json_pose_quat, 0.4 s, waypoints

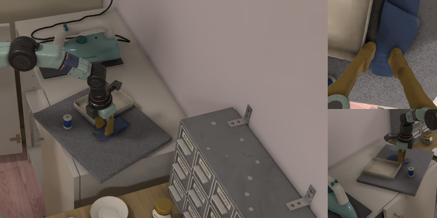R 465 -162 35, 16 4 -99, 24 -97 0, 24. Camera -65 -1219 1233, 42 60 -68, 87 -49 11
{"arm": {"position": [0.465, -0.162, 0.035], "rotation": [0.011, -0.989, -0.123, -0.081], "gripper": 0.024}}

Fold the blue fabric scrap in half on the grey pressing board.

{"arm": {"position": [0.478, -0.159, 0.035], "rotation": [0.013, -0.988, -0.122, -0.098]}}
